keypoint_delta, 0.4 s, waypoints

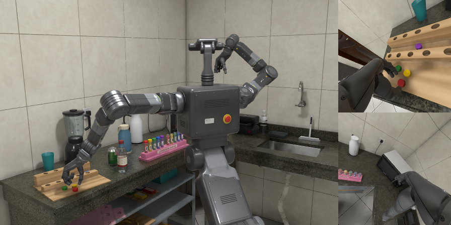R 337 141 2076, 0 100 0, -40 0 92, 96, tips 15 -12 123, 21 106 124, 4 106 125, -13 107 122, -28 104 102. L -474 627 1440, 0 100 1, 100 0 -10, 34, tips 15 -22 124, 24 -71 125, 6 -71 125, -10 -40 66, -22 -39 60. Base. Camera 681, 0 19 98, 100 1 0

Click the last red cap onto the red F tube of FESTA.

R500500500 L500531502497499498506500497t500500500i500500500m500500500r500500499l500500500 B500500500
